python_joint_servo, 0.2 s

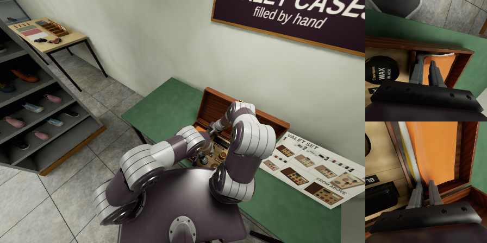R joints 22 32 70 57 57 22 -30, 452 -275 847, 25 24 -94, 67 66 35, 18. L joints -63 48 43 66 -37 33 51, 304 -125 847, 25 23 -94, 66 67 34, 18. Torso joints 807. Base. Head -8 55. Camera 14 -13 1672, 57 -8 -82, -14 -99 0
right.servo_j([0.391, 0.561, 1.220, 0.993, 0.992, 0.386, -0.532])
right.gripper.move(0.018)
left.servo_j([-1.096, 0.845, 0.758, 1.158, -0.647, 0.573, 0.892])
left.gripper.move(0.018)
torso.move(0.807)
base.move(0.000, 0.000, 0.000)
head.move(-0.140, 0.960)

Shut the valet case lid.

right.servo_j([0.400, 0.520, 1.218, 1.030, 0.975, 0.393, -0.523])
left.servo_j([-1.105, 0.820, 0.751, 1.175, -0.630, 0.587, 0.881])
